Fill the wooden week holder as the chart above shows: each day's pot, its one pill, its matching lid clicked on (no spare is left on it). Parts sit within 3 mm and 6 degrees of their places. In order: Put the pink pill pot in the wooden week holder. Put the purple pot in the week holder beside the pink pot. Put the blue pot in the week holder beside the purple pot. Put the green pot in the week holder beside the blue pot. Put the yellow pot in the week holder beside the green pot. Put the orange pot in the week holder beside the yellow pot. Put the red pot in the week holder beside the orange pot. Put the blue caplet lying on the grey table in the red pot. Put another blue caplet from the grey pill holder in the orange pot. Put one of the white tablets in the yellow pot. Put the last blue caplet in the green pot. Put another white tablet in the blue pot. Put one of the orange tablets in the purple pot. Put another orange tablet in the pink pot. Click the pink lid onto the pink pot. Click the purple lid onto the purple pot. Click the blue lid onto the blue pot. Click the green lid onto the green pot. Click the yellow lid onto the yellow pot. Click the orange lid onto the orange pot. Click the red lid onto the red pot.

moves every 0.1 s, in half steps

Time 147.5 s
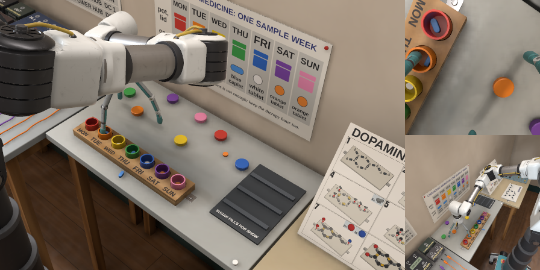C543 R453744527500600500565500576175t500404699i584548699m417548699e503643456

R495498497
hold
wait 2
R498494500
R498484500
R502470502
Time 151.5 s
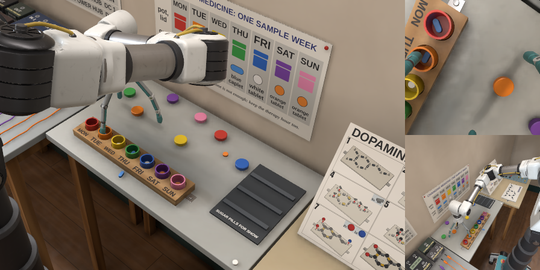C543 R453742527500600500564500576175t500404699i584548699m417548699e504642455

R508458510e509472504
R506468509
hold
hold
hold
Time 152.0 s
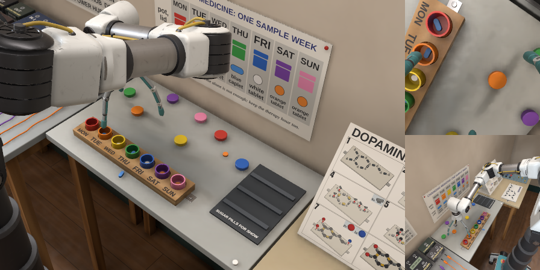C543 R454737528500600500565500576175t500404699i584548699m417548699e505638456

R498496500
hold
R496496501
R486494507
R475492515
R455492530
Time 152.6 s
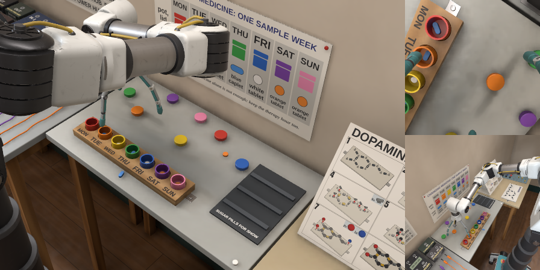C543 R452736529500600500565500576175t500404699i584548699m417548699e504638457

R441496541
R441504539
R451516531
R470528516
R482536507
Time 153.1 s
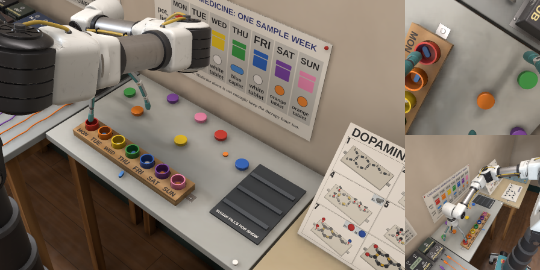C543 R443739536500600499565500576175t500404699i584548699m417548699e496641464

R492538498
R496534497e492514500
hold
R498510500
R497502504
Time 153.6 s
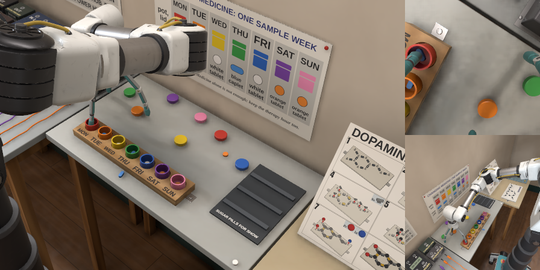C543 R443744536500600500565500576175t500404699i584548699m417548699e494643464

R499500506
R500498508
R500498508
R501498506
R499496504
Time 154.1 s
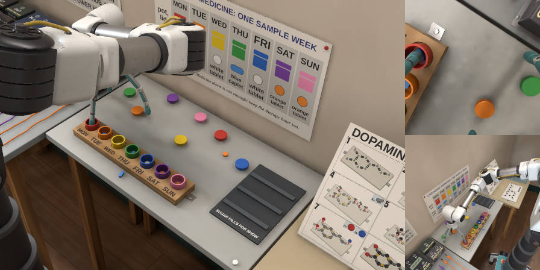C543 R443744537500600500564501576175t500404699i584548699m417548699e493643465

R500484500
R498470500t500500501
R498458498
R496454497
R496466497t500500499
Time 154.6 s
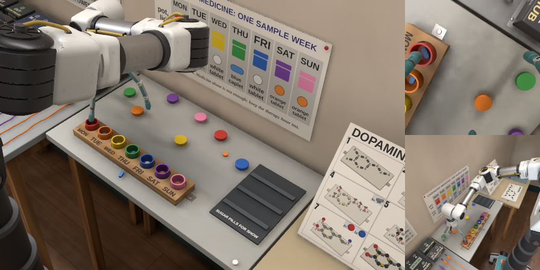C543 R444738537500600500565500576175t500404700i584548699m417548699e495641465

hold
R498490500
hold
R498496500
hold
Rt500504500i497499500m503499500
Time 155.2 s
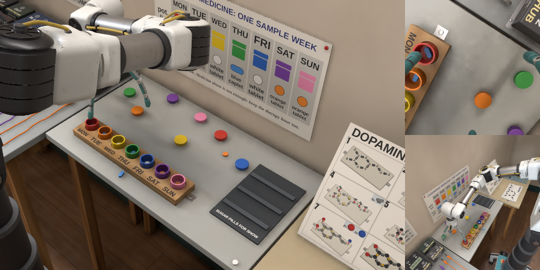C543 R444736537500600500565500576175t500404699i584548699m417548699e495640465

R500490500t500510500i493496500m508496500
R506480499t500513500i490494500m510494500
R525476497t500513500i490494500m510494500
R546478495500500498500t500513500i490494500m510494500
R566486495t500513500i490494500m510494500e536484475
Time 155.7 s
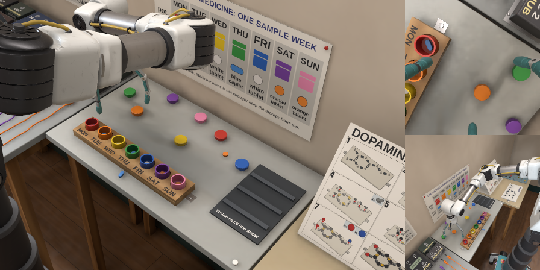C543 R448733537500600500564500576142t500424699i568539700m432539700e497638464

R578492495t500513500i490494500m510494500e538482471
R585496495t500513500i490494500m510494500e539484469
R587496493502502498500t500513500i490494500m510494500e539486467
R587496493t500513500i490494500m510494500
R587496493t500513500i490494500m510494500
